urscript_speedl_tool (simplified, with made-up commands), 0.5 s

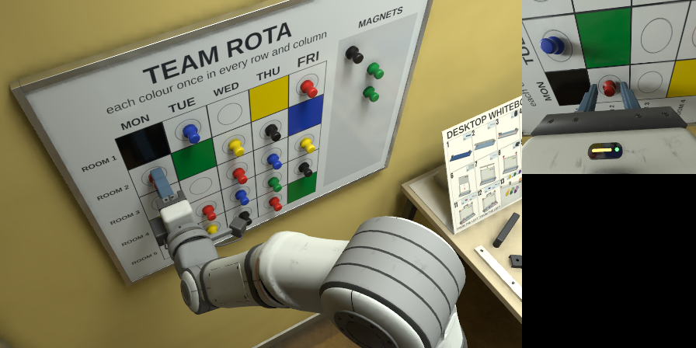R -205 653 510, -45 0 89, 0 100 0, 42. Camera 1880, -3 78 63, 100 4 0

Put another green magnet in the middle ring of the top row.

speedl(in_tool([0.143, -0.017, -0.067, 0.00, 0.00, 0.00]), a=5)
rq_move(174)
